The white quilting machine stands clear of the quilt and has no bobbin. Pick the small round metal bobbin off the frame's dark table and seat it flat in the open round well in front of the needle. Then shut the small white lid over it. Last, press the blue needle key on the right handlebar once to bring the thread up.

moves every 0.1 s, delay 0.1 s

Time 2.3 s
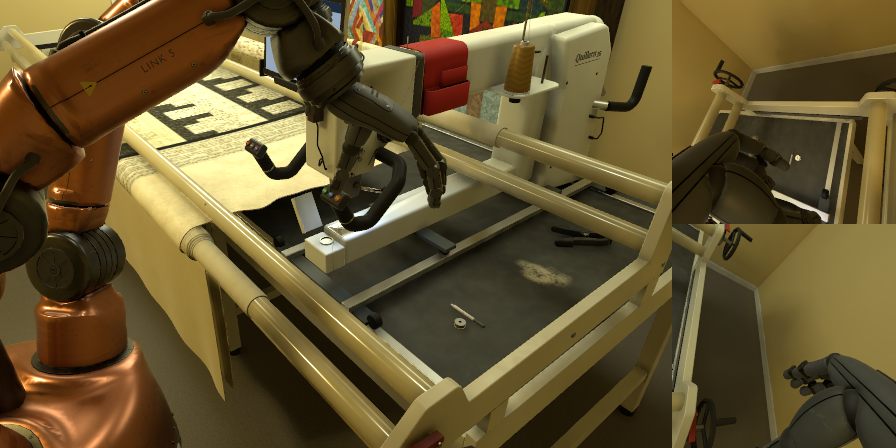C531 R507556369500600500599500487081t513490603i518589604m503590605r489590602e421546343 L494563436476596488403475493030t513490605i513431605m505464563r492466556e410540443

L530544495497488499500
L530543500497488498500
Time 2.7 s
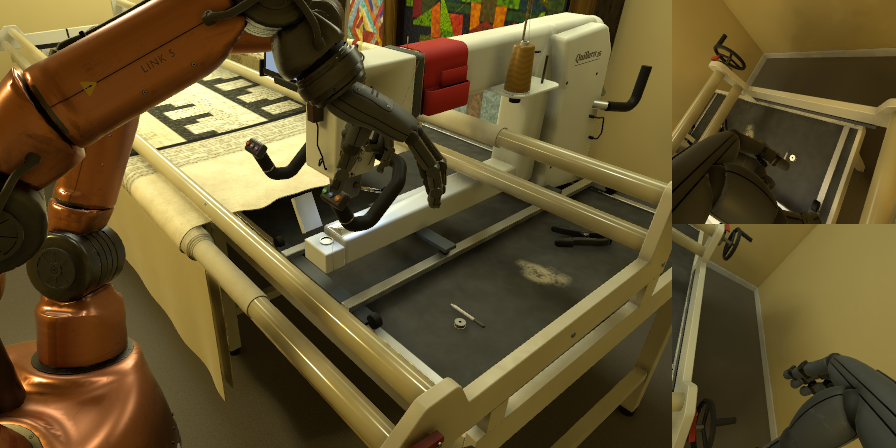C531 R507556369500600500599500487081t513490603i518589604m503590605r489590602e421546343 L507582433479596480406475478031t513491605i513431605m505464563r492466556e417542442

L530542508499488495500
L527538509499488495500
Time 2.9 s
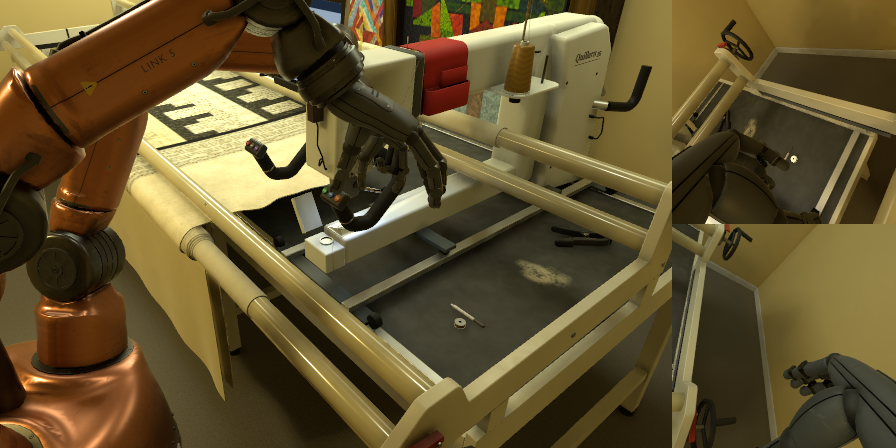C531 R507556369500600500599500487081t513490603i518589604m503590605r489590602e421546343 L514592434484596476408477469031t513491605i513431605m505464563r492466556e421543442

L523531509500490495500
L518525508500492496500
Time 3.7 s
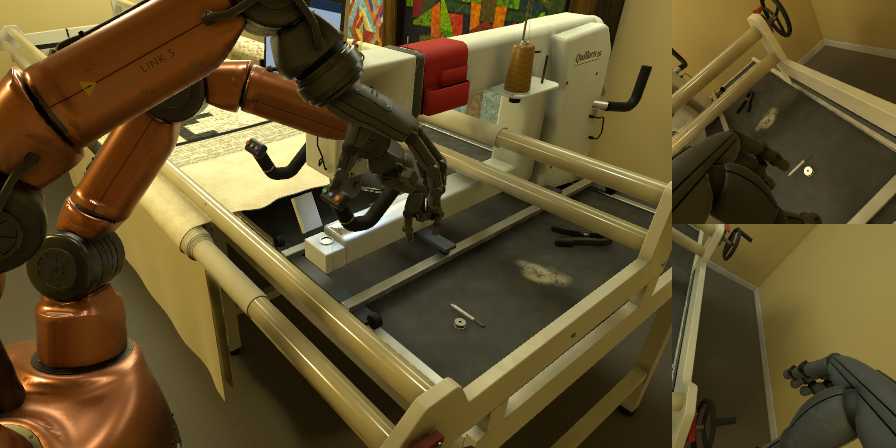C531 R507556369501600500599500487081t513490603i518589604m503590605r489590602e421546343 L534620442504596474419488443031t513491605i513431605m505464563r492466556e437552439

L526542515501487493500
L526542516501487493500
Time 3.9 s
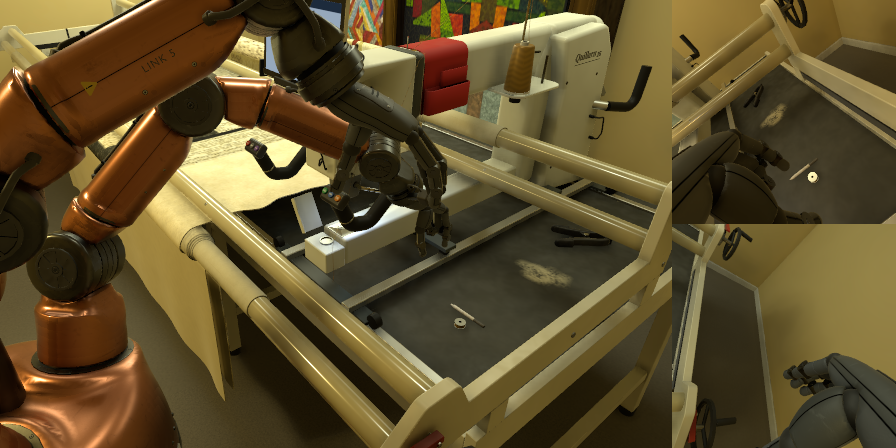C531 R507556369500600500599500487081t513490603i518589604m503590605r489590602e421546343 L540630445510596475424491435031t513491605i513431605m505464563r492466556e443557437

L525544516501488494500
L523545517501488494500
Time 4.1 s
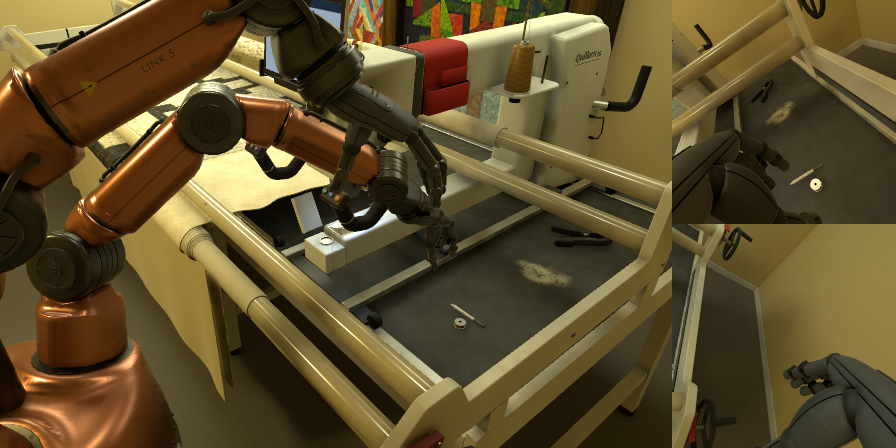C531 R507556369501600500599499487081t513490603i518589604m503590605r489590602e421546343 L546639449517596477430495428031t513491605i513431605m505464563r492466556e450562434

L521545518501487493500
L518545519500488492500
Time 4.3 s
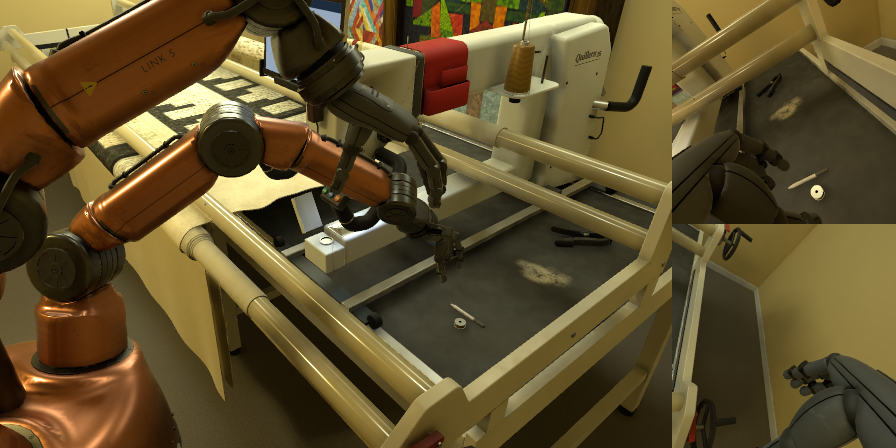C531 R507556369500600500599500487081t513490603i518589604m503590605r489590602e421546343 L553651454525595480439499421031t513491605i513431605m505464563r492466556e459574429

L515546520500489492500
L510545522499490493500
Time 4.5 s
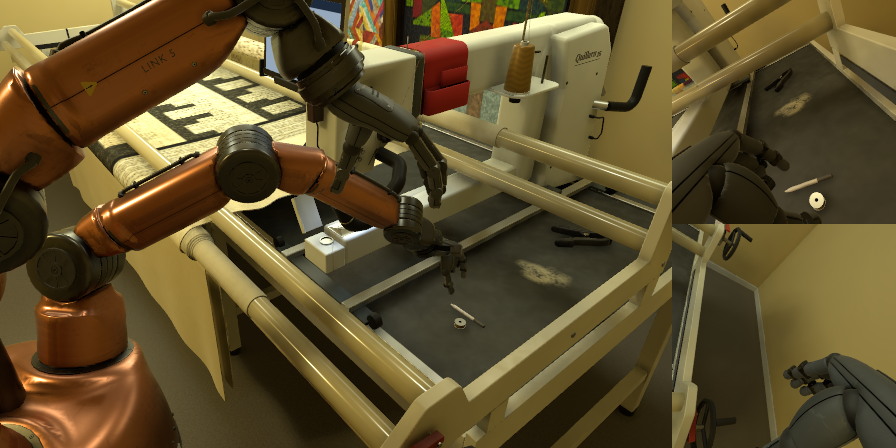C531 R507556369500600500599500487081t513490603i518589604m503590605r489590602e421546343 L556659457530594481444501417031t513491605i513431605m505464563r492466556e462579428

L505541521499492493500
L500531518499495494500
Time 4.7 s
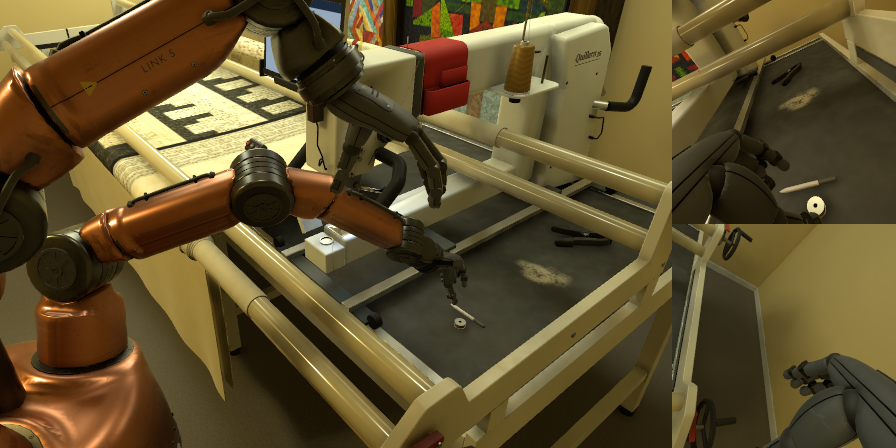C531 R507556369500600500599500487081t513490603i518589604m503590605r489590602e421546343 L559669461536592483451503413031t513491605i513431605m505464563r492466556e466588426

L498519511499497496500
L498510506
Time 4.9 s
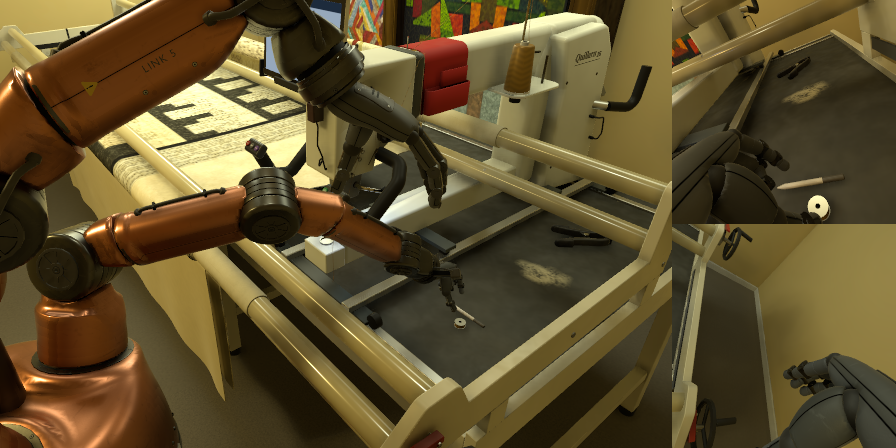C531 R507556369500600500599500487081t513490603i518589604m503590605r489590602e421546343 L559676466541590484455504411031t513491605i513431605m505464563r492466556e468595426

hold
hold
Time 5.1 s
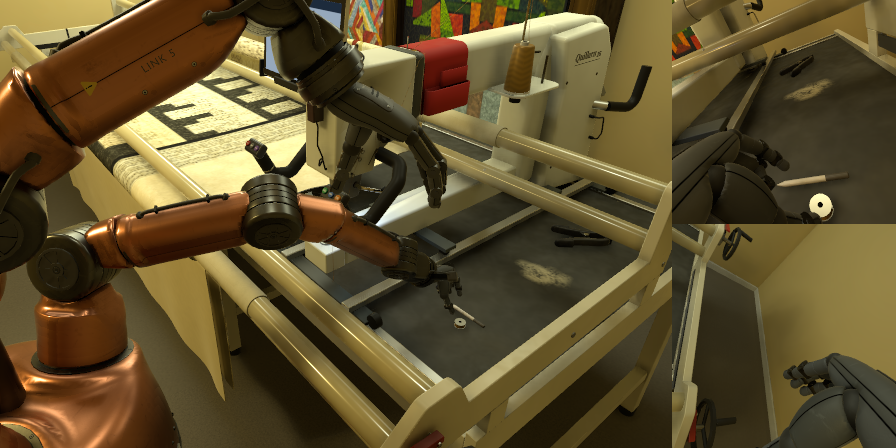C531 R507556369500600500599500487081t513490603i518589604m503590605r489590602e421546343 L559679467542589484456504410031t513491605i513431605m505464563r492466556e468597426

L499501500t500499500i500501500
L501505500t500495500i500505500
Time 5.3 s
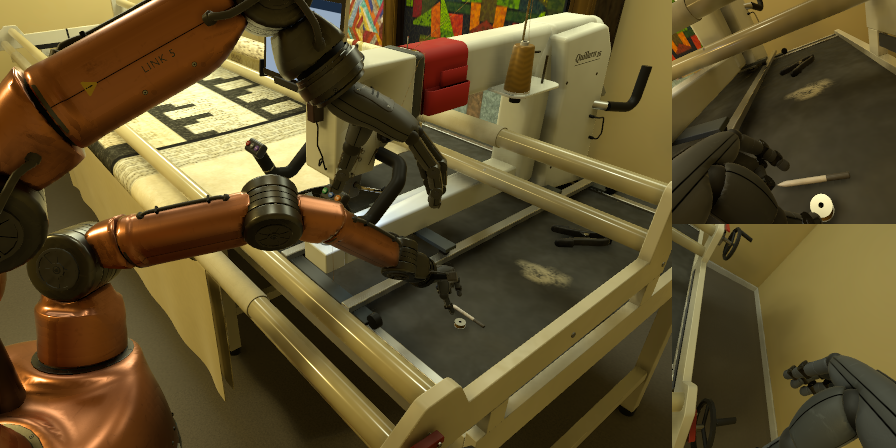C531 R507556369500600500599500487081t513490603i518589604m503590605r489590602e421546343 L559679467542589484456504410031t513491605i513431605m505464563r492466556e469597426

L503510499
L506517498t500495500i500504500
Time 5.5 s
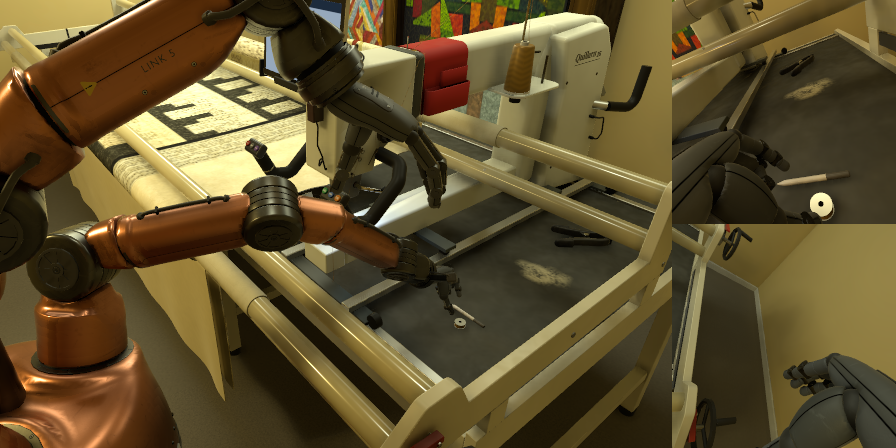C531 R507556369500600500599500487081t513490603i518589604m503590605r489590602e421546343 L559680467542589484456505410030t513490605i513432605m505464563r492466556e469598426

L508522498500500499500t500489498i500511498m500500499r500500499
L507522499t500499500i500501500
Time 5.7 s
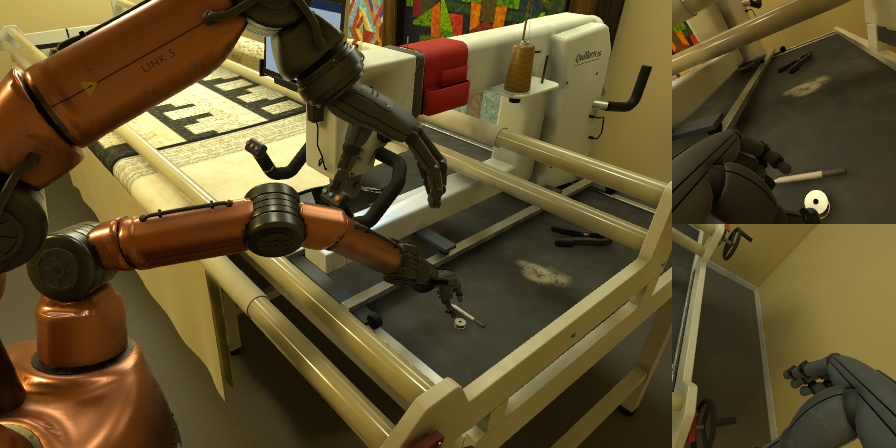C531 R507556369500600500599500487081t513490603i518589604m503590605r489590602e421546343 L560684467542589484456504410025t513486605i513435606m505464563r492466556e469602426

L504519500
L502513499
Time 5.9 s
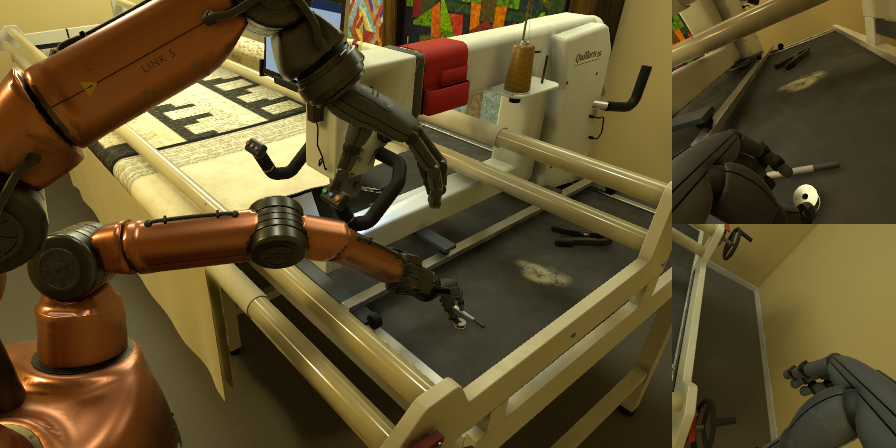C531 R507556369500600500599500487081t513490603i518589604m503590605r489590602e421546343 L562690467543589484456505410018t513482604i513440605m505464562r492466555e470610427

L500510500t500502500m500500501
hold
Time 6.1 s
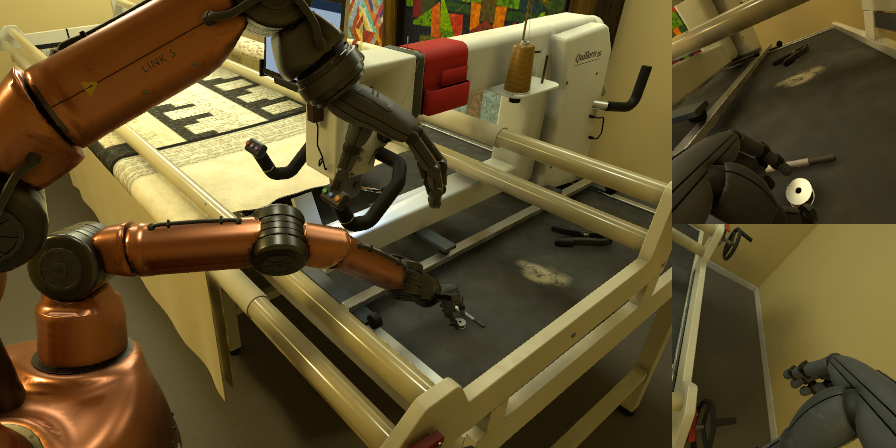C531 R507556369500600500599500487081t513490603i518589604m503590605r489590602e421546343 L562692467543589484456505410022t513485605i513437605m505464562r492466555e470613427

L500501500
hold
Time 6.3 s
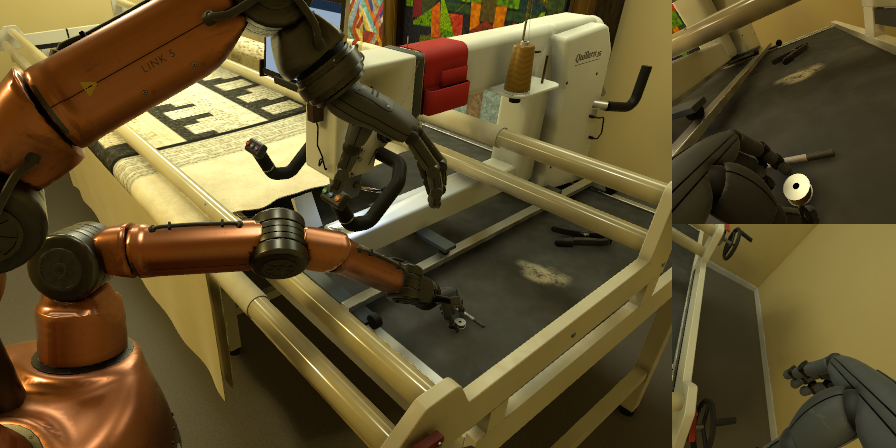C531 R507556369500600500599500487081t513490603i518589604m503590605r489590602e421546343 L562693467543589484456505410022t513485604i513436605m505464562r492466555e470613427

hold
Lt500495500i500505500
hold
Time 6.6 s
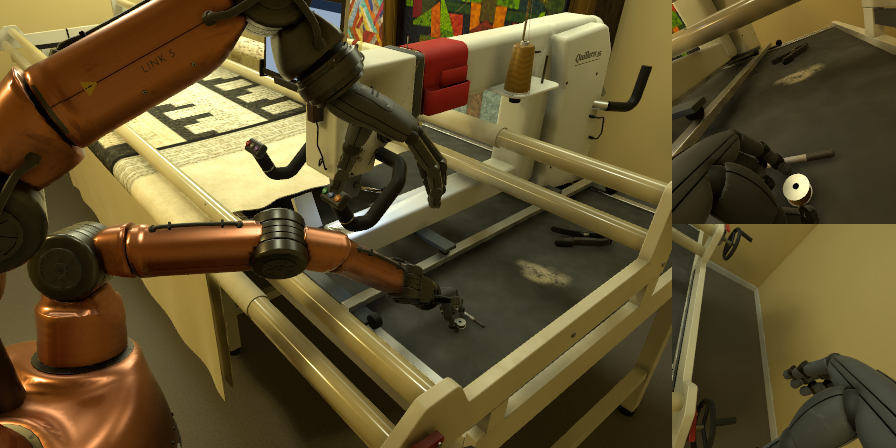C531 R507556369500600500599500487081t513490603i518589604m503590605r489590602e421546343 L562693467543589484456505410022t513485604i513436605m505464563r492466555e470613427

Li500505500
Lt499496500i499505500
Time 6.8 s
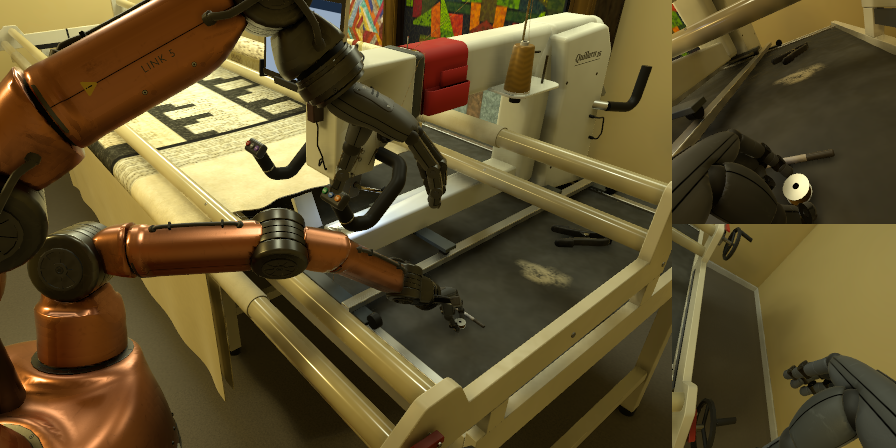C531 R507556369500600500599500487081t513490603i518589604m503590605r489590602e421546343 L562693467543589484456505410017t513481604i513440606m505464563r492466555e470613427

Lt499496500i499505500
Li500506500
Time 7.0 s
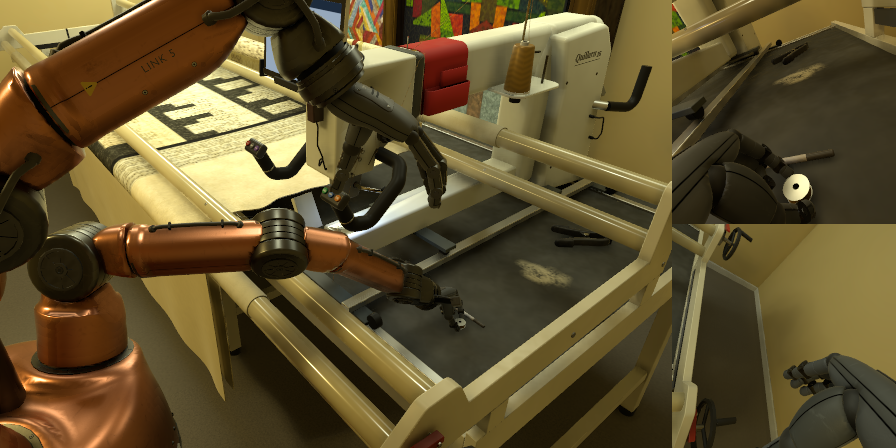C531 R507556369500600500599500487081t513490603i518589604m503590605r489590602e421546343 L562693467543589484456505410014t513480604i513443606m505464563r492466555e470613427

Lt500496500i501506500
Lt500498500i501504499
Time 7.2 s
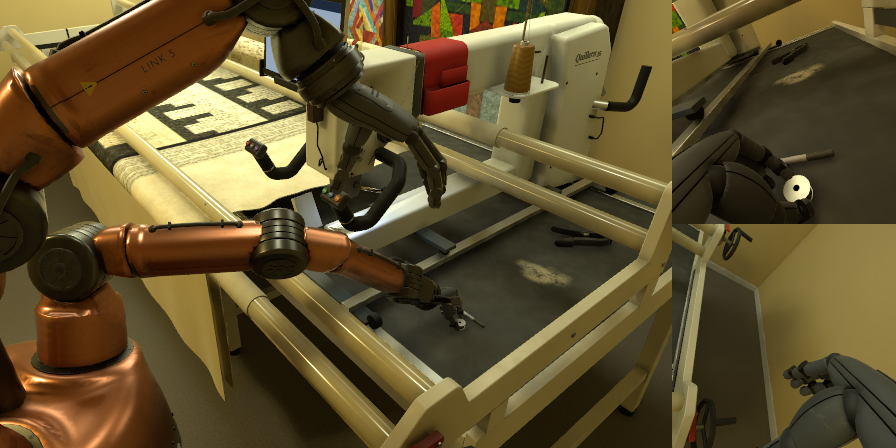C531 R507556369500600500599500487081t513490603i518589604m503590605r489590602e421546343 L562693467543589484456505410012t513479605i512445606m505464563r492466555e470613427

Lt500493498i501507497m500500498r500500499
Lt501489497i502511496m500500497r500500497
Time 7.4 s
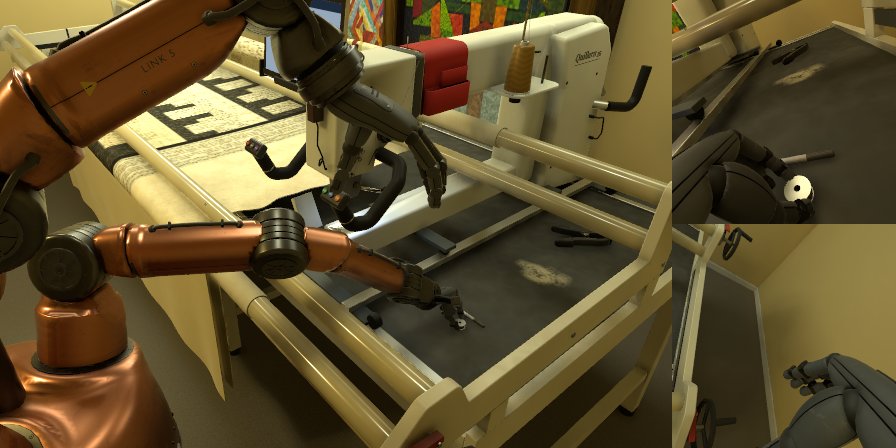C531 R507556369500600500599500487081t513490603i518589604m503590605r489590602e421546343 L562693467543589484456505410012t513479605i513446606m505464563r492466555e470613427

Lt501488497
Lt501492498i501507498m500500497
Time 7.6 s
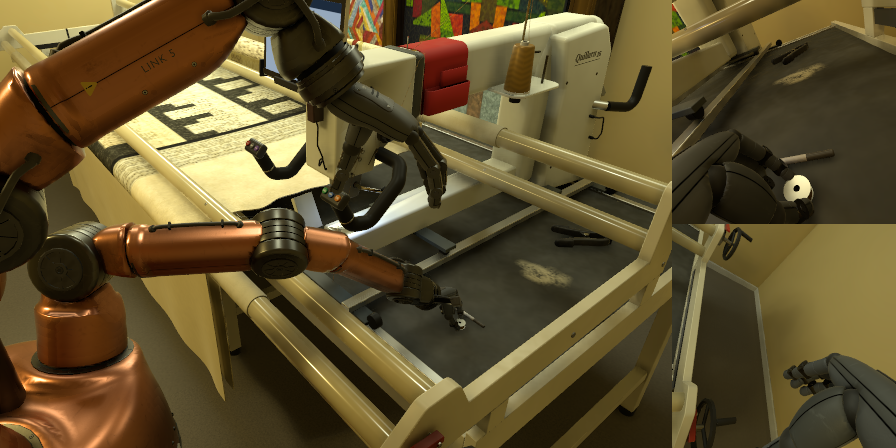C531 R507556369500600500599500487081t513490603i518589604m503590605r489590602e421546343 L562693467543589484456505410010t513478604i514446605m505463560r492466553e470613427

Lt501496499i500504499m500500497r500500498
Lr500500498
